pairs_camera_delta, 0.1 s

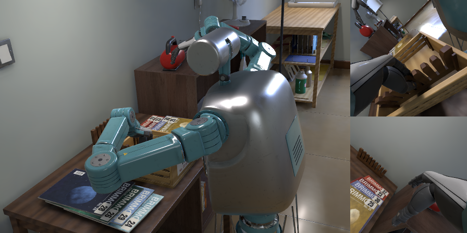R 41 -237 1841, -9 87 48, -90 -28 34, 96, tips 15 -11 123, 21 105 125, 4 105 125. L -108 140 1526, 7 91 41, -37 41 -83, 10, tips 16 -33 125, 21 -57 126, 5 -58 125. Base. Camera 842, -6 -91 -41

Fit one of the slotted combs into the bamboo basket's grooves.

R: position x=+0 y=+0 z=+0 grip=-16 thumb thumb_x=+0 thumb_y=+10 thumb_z=+1 index index_x=+0 index_y=-12 index_z=+1 middle middle_x=+0 middle_y=-12 middle_z=+0 | L: position x=+0 y=+0 z=+0 grip=+1 thumb thumb_x=+0 thumb_y=+1 thumb_z=+0 index index_x=+0 index_y=-1 index_z=+0 middle middle_x=+0 middle_y=-1 middle_z=+0 | base forward=+0 left=+0 turn_left=+0.0
